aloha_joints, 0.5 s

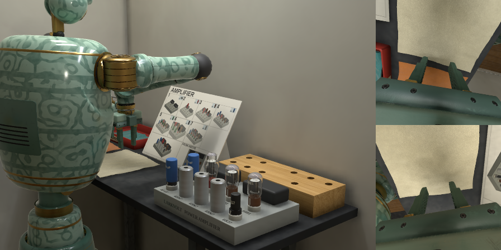R joints 99 28 -112 133 100 -88 65, 308 -95 92, 1 0 -100, 92 -38 1, 46. L joints 109 16 -119 116 107 -72 7, 365 45 93, 0 -1 -100, -93 38 0, 46. Torso joints 317. Base. Camera -1262 -1157 624, 86 44 -24, 46 -89 0
[1.894, 0.272, -2.085, 2.033, 1.876, -1.261, 0.119, 0.42, 1.722, 0.494, -1.963, 2.322, 1.742, -1.528, 1.136, 0.42, 0.317, 0.000, 0.000, 0.000]

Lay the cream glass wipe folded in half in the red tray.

[1.888, 0.255, -2.088, 2.050, 1.858, -1.254, 0.155, 0.42, 1.715, 0.502, -1.979, 2.356, 1.715, -1.531, 1.166, 0.42, 0.317, 0.000, 0.000, 0.000]
